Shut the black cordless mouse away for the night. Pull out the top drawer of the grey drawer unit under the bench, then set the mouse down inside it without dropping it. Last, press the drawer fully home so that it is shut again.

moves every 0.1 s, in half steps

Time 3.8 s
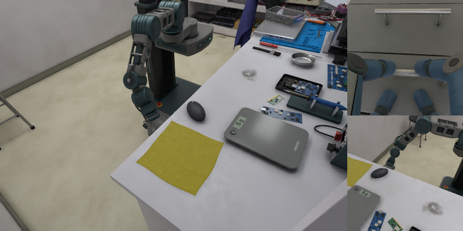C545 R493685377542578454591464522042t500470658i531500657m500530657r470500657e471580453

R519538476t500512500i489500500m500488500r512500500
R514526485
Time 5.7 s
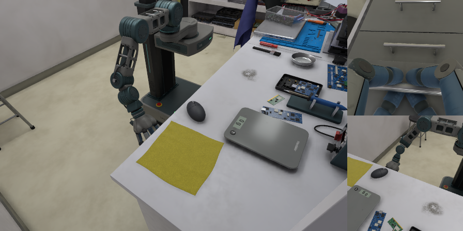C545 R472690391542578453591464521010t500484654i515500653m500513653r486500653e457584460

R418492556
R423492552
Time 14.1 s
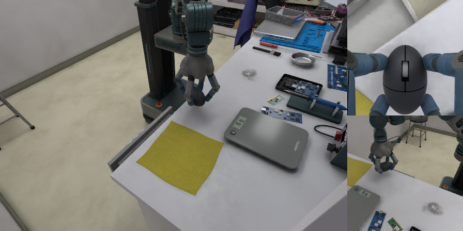C545 R517616389500600500591500458066t500457656i542500657m500542657r457500657e512543461

hold
R473498507500496500500
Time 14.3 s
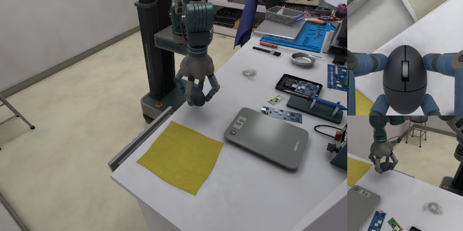C545 R517616389500600500591500458066t500457656i542500657m500542657r457500657e512543461

R444498515500490500500
R417498524500484500500
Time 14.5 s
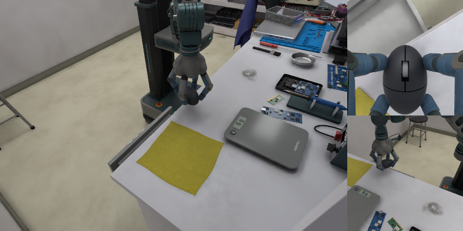C545 R509615391500600500593500462066t500457656i542500657m500542657r457500657e509541462

R404500529500480500500
R396502530500476500500
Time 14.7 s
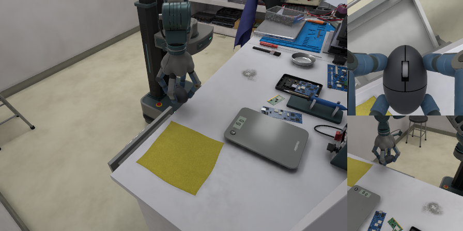C545 R499616394500600500595500470066t500457656i542500657m500542657r457500657e503539465

R394508530500472500500
R405532526500470500500
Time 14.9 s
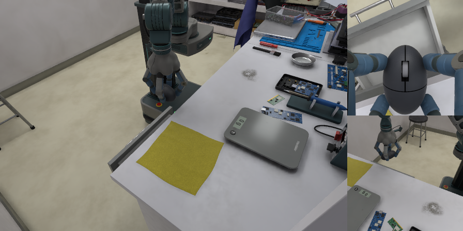C545 R488617397500600499598500481066t500457656i542500657m500542657r457500657e497538467

R422562521501468502500
R456588509501468502500
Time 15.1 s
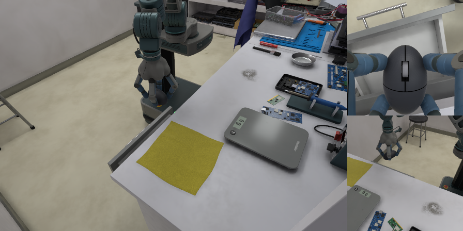C545 R480625399500600500600500493066t500457656i542500657m500542657r457500657e492538467

R489604499500470500500
R507612495500474500500
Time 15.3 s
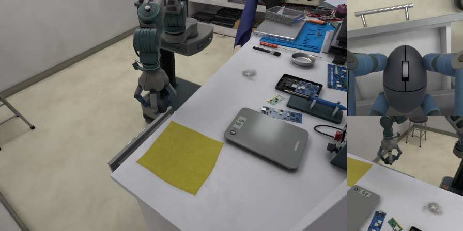C545 R480637399501600500600499504066t500457656i542500657m500542657r457500657e490542465

R511614494500476500500
R513612494498480501500
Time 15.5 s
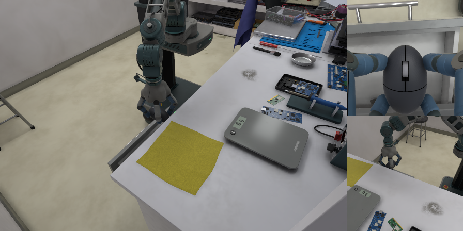C545 R481649398501600501599499512066t500458656i542500657m500542657r457500657e490547461

R514612491498486501500
R514612491
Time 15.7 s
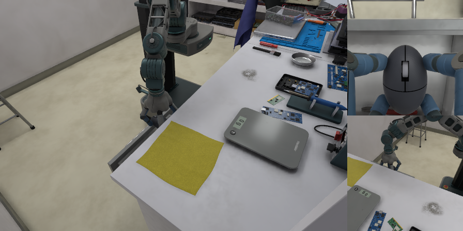C545 R482661397501600501599499517066t500458656i542500657m500542657r457500657e490553456

R512612492
R512606492498500501500
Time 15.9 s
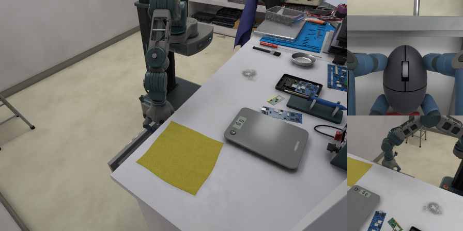C545 R483673396501600501599499517066t500458656i542500657m500542657r457500657e490560452

R510596492
R508576493
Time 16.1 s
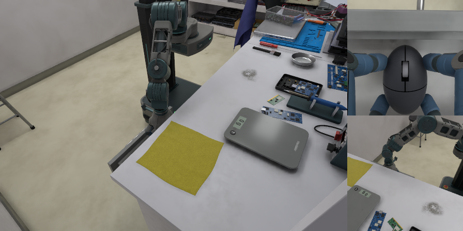C545 R484683396501600501598499517066t500458656i542500657m500542657r457500657e491568449

R507558495
R505538496
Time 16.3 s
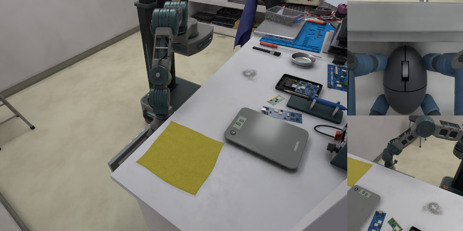C545 R484688395500600501599499517066t500458656i542500657m500542657r457500657e491573448

R502524499
R500518500
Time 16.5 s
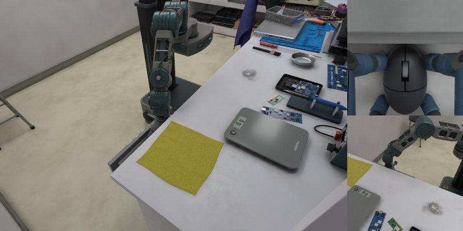C545 R484691395500600500599500517066t500458656i542500657m500542657r457500657e492576447

R500516500
R500510500
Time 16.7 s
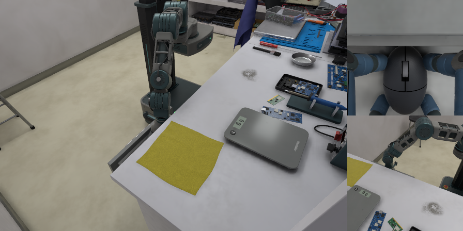C545 R484692395500600500599500517066t500458656i542500657m500542657r457500657e492577447

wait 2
R500502500t500506499i489500497m500489497r511500497
R500500500t500500501i500500499m500499500r500500501
Rt500498500i502500500m500502500r498500500
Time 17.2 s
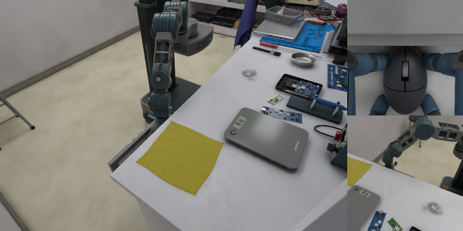C545 R484692395500600500599500517068t500456657i544500657m500544657r456500657e491577447

Rt500496500i504500500m500504500r496500500
Rt500491500i509500501m500509500r492500500
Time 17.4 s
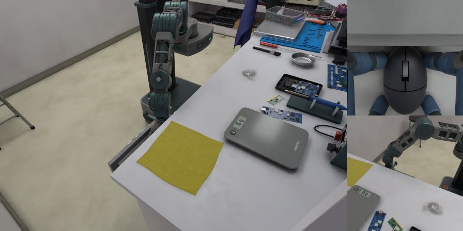C545 R484692395500600500599500517073t500454657i546500657m500546657r454500657e492577447

Rt500491500i510500500m500510500r490500500
Ri507500500
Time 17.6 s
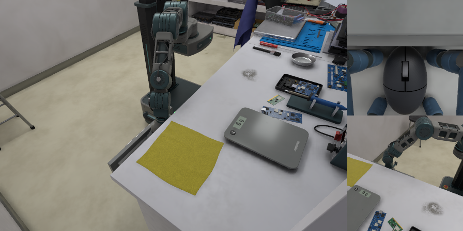C545 R484692395500600500599500517086t500447657i552500657m500552657r447500657e492577447

Rt500498500i505500500m500503500r497500500
hold
R500498500i500500501
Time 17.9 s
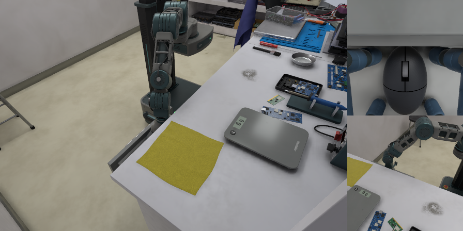C545 R484692395500600500599500517088t500446657i555500657m500554657r446500657e492577447

R500488500r501500500
R500476500i499500500e494484506
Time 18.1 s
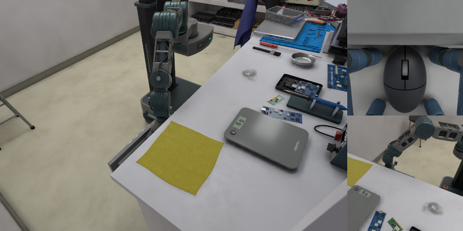C545 R484690395500600500599500517088t500446657i554500658m500554657r446500657e492576447

R500460500i499500500
R500444500t500506501i494500500m500494501r506500501
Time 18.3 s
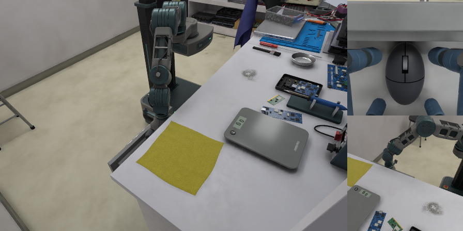C545 R484686395500600500599500517088t500447657i554500658m500554657r447500657e491573448

R502426499497500499500t500512501i488500500m500488501r512500501
R497414503494500496500t500512500i488500500m500488500r512500500
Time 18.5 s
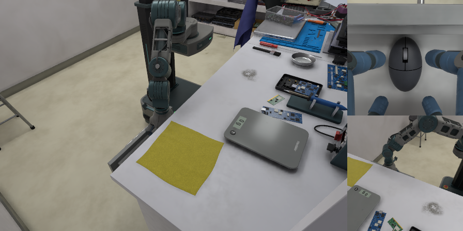C545 R484677395501600498599500517072t500455658i547500658m500546658r454500658e491567450

R479412512490502489500t500512500i487500500m500487500r513500500
R459420523483502482500t500513500i487500500m500487500r513500500
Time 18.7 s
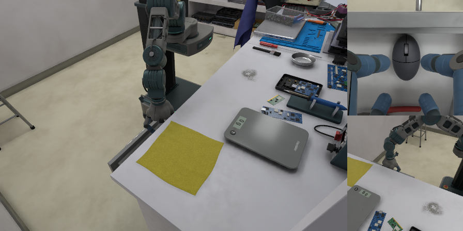C545 R482668396505600493599496516058t500462658i539500658m500539658r461500658e488558454

R432450536479502477500t500512500i487500500m500487500r513500500
R414480545477502476500t500513500i487500500m500487500r513500500
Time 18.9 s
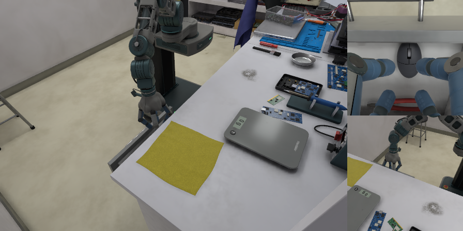C545 R474663401513598485598490516042t500470658i531500658m500531658r469500658e480552460

R407496549474502475500t500512500i487500500m500487500r513500500
R407502549473502476500t500503499i495500498m500495498r505500498
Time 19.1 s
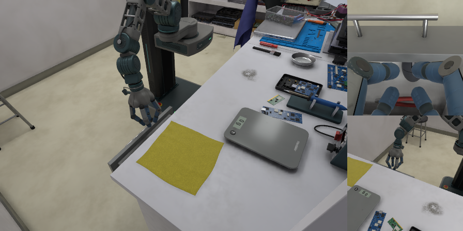C545 R465663405521595476597483517027t500478658i524500658m500524658r476500658e469550467

R410518546474502475500t500508497i488500495m500488495r512500495
R419538541474502475500t500503499i496500499m500496499r504500499
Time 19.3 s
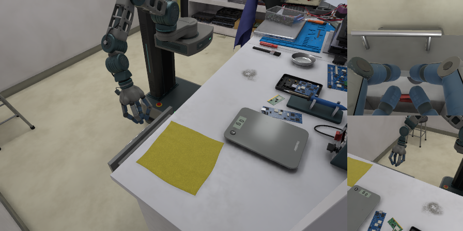C545 R456665410529590467595476518020t500480656i519500655m500519655r481500655e458551472

R450560526478502480500t500508497i489500496m500489496r511500496
R480570509481502483500t500510495i485500493m500485493r515500493
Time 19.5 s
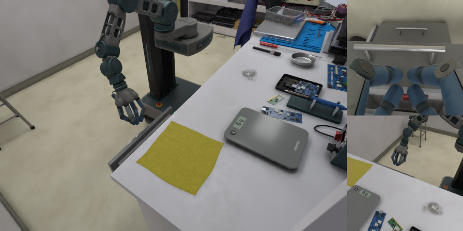C545 R452672412535585461594471519011t500484655i515500654m500515654r486500654e448558475

R500564500487502488500t500498502i502500503m500503503r497500503
R500550500491502493500t500498501i502500501m500501501r499500501
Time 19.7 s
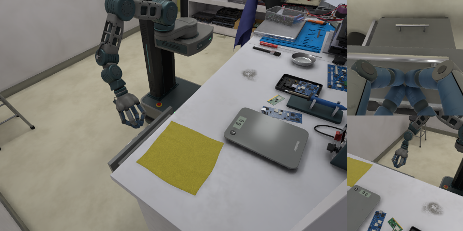C545 R452678411538582457593468520010t500485655i513500655m500514655r487500655e444565475

R500528500t500493503i508500504m500508504r492500504
Rt500497502m500505502
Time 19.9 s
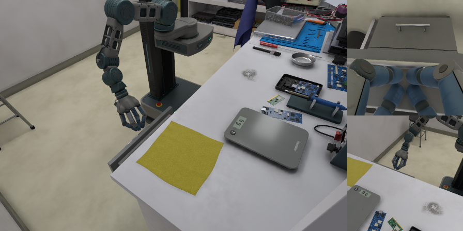C545 R452680411538581456592467520016t500482656i517500656m500517656r484500656e442569474

hold
hold
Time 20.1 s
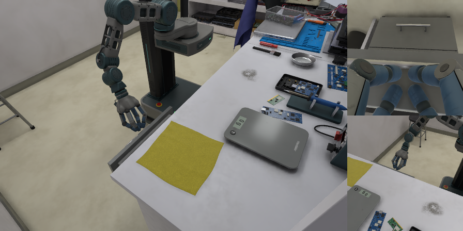C545 R452680411538581456592468520020t500480658i519500657m500519657r481500657e442569474

R510500492
R521500486
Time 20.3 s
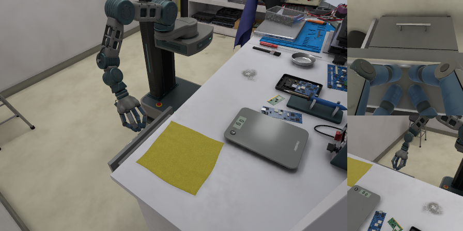C545 R453680410538581456592468520020t500481658i519500657m500519657r481500657e443569474

R531500479
R539500472499500498500
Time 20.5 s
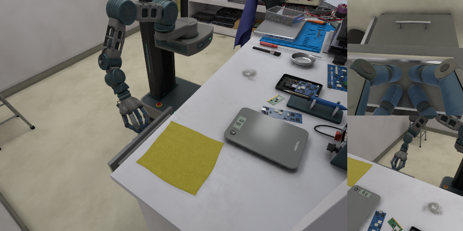C545 R457680408538581456592467520019t500481658i519500657m500519657r481500657e445569472

R551500463
R565498454497500499500
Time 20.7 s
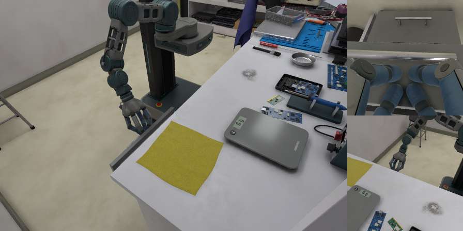C545 R461680405539581456592467520016t500481658i519500657m500515655r482500656e447569470

R577500446497498499500m500505503
R580500445m500506504r497500502
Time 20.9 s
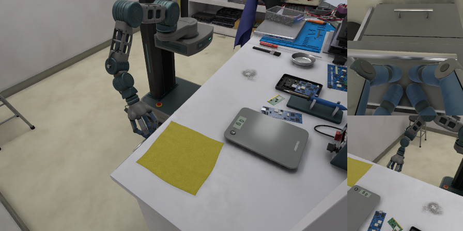C545 R469680399539580455592467521016t500481658i519500657m500515655r482500656e452570466

R581500447499500496500m500507504
R581500447497500497500
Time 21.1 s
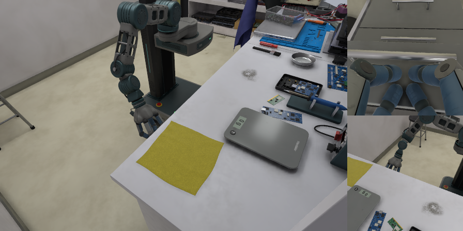C545 R477680394540580455592466520016t500481658i519500657m500515656r482500657e458570462

R578500445m500509503
R577498448497500499500r497500501
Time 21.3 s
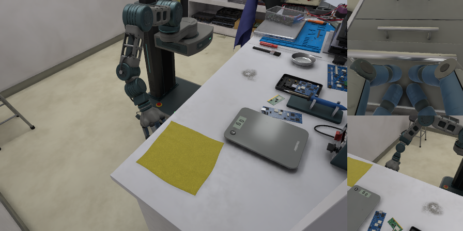C545 R484680388540579454592466521016t500481658i519500657m500516656r482500657e463571458

R574498451499500496500m500510503
R569498455m500510504r497500501
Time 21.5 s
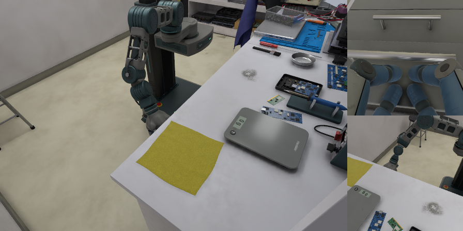C545 R491680383541579454591464521017t500481658i519500657m500517656r480500658e469573455

R558500461m500510504r497500501
R548500468m500510504
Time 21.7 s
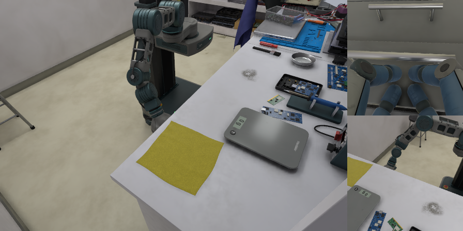C545 R497680379541579454591464521019t500481658i519500657m500519657r479500658e473574453

R536500477m500510503r499500500
R526498484497500499500r502500500
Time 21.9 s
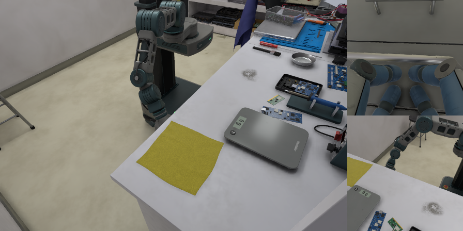C545 R500681377542579454591464521022t500481658i519500657m500522658r478500658e476575452

R512500492m500502500r502500499
hold
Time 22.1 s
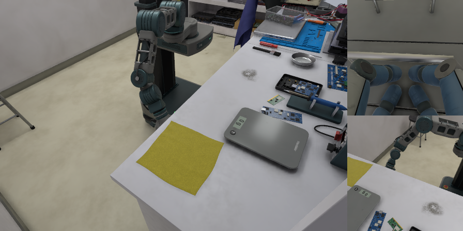C545 R501681377542578454591464521020t500481658i519500657m500520657r480500658e477575452

Rm500504502
hold
R501496497
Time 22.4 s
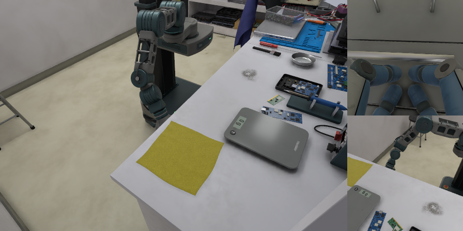C545 R501680377542578453591464521019t500481658i519500657m500519657r480500657e477575452

R488482508
R469464521500500500500t500494500i506500500m500511502r494500500
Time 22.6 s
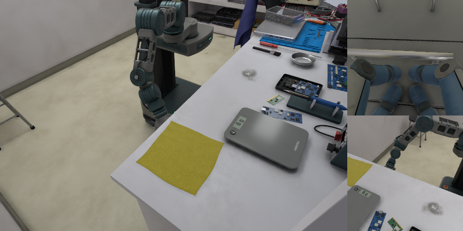C545 R499678378542578453591464522024t500480658i520500657m500523659r480500657e476574452

R447448537t500485500i515500500m500517500r485500500
R437442543m500511499e451444542
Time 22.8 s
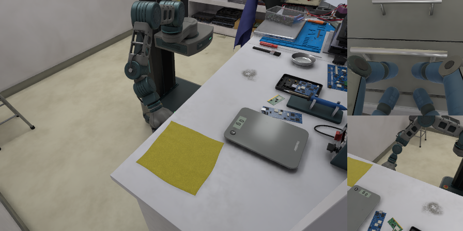C545 R493672382542578453591464521043t500471658i528500657m500532659r472500657e473568455

R439442544m500505498
R444448541
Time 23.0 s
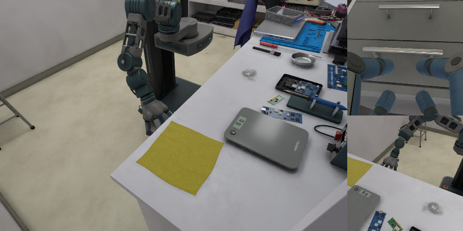C545 R487666387541578453591464521050t500466658i534500657m500535658r466500657e467562460

R458458532
R469470521
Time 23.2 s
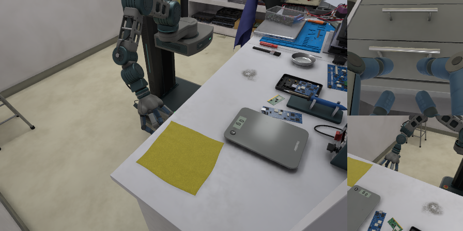C545 R482662390542578453591464521050t500466658i534500657m500534657r466500657e464558464

R483484512
hold
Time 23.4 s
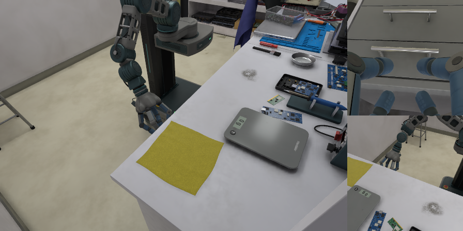C545 R481661391542578453591464521050t500466658i534500657m500534657r466500657e463557465

hold
hold
